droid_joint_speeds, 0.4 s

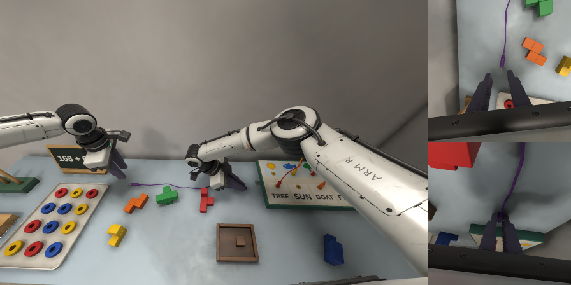R joints 85 -3 -127 66 92 -97 -11, 441 -165 20, -12 -68 -73, 99 -17 0, 12. L joints 99 50 -112 97 87 -72 -36, 513 293 113, 13 5 -99, -98 -12 -13, 34. Torso joints 355. Base. Camera 151 -9 568, 72 -10 -69, -13 -99 0

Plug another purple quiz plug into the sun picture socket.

[0.37, 0.58, 0.21, 0.82, 0.00, 0.41, 0.26, 1.00, -0.05, -0.51, -0.20, -0.14, -0.29, -0.33, 0.21, 0.74, -0.001, 0.000, 0.000, 0.000]
